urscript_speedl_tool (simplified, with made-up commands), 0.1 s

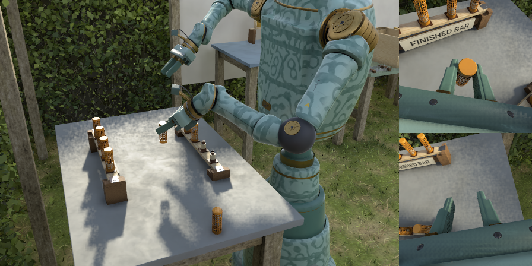R -131 441 1460, -67 65 -36, -46 1 89, 38. L -121 520 1108, -76 60 25, 32 0 95, 25. Base. Camera 661, 0 44 90, 100 0 0

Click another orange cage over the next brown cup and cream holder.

right: speedl(in_tool([0.000, 0.000, 0.000, 0.00, 0.00, 0.00]), a=5)
right: rq_move(166)
left: speedl(in_tool([-0.075, 0.160, -0.161, -0.18, 0.02, 0.18]), a=5)
left: rq_move(253)
set_base([0.000, 0.000, 0.00])
